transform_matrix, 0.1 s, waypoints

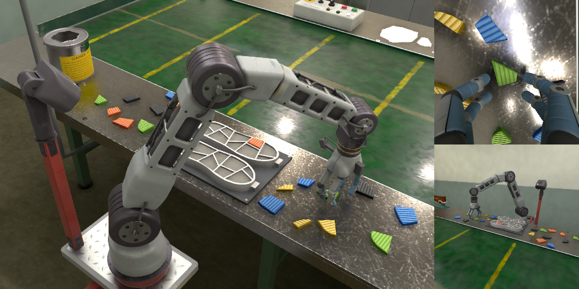R 728 -367 27, 0 0 -100, 96 -28 0, 55, tips 18 -36 147, 18 36 147, -18 36 147, -18 -35 147. Camera -170 -614 879, 63 46 -62, 60 -80 2
matrix: 0.281 0.960 -0.002 0.728 0.960 -0.281 0.001 -0.367 0.000 -0.002 -1.000 0.027; gripper: 0.055; thumb: 0.018 -0.036 0.147; index: 0.018 0.036 0.147; middle: -0.018 0.036 0.147; ring: -0.018 -0.035 0.147

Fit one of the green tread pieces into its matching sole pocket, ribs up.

matrix: 0.272 0.962 -0.002 0.729 0.962 -0.272 -0.004 -0.366 -0.005 -0.001 -1.000 0.011; gripper: 0.038; thumb: 0.018 -0.026 0.147; index: 0.018 0.028 0.147; middle: -0.018 0.028 0.147; ring: -0.018 -0.028 0.147
